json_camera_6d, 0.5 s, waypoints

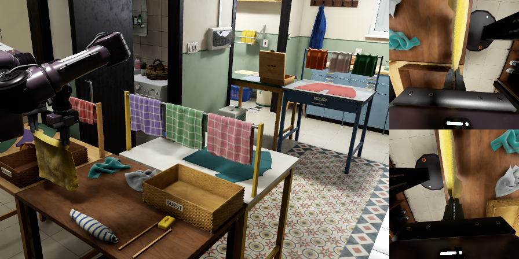R -502 49 1353, -3 94 34, 60 -26 76, 3. L -682 -1 1479, -3 94 34, -61 26 -75, 4. Base. Camera 839, 3 -94 -34
{"right": {"position": [-0.502, 0.049, 1.353], "rotation": [-0.797, -0.231, 0.559, 0.604, -0.256, 0.755], "gripper": 0.003}, "left": {"position": [-0.682, -0.001, 1.479], "rotation": [0.793, 0.231, -0.564, -0.609, 0.256, -0.751], "gripper": 0.004}, "base": [0.000, 0.000, 0.000]}

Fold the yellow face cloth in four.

{"right": {"position": [-0.502, 0.077, 1.366], "rotation": [-0.798, -0.234, 0.555, 0.601, -0.252, 0.759], "gripper": 0.000}, "left": {"position": [-0.681, 0.025, 1.492], "rotation": [0.793, 0.232, -0.563, -0.608, 0.249, -0.754], "gripper": 0.002}, "base": [0.000, -0.001, -0.001]}
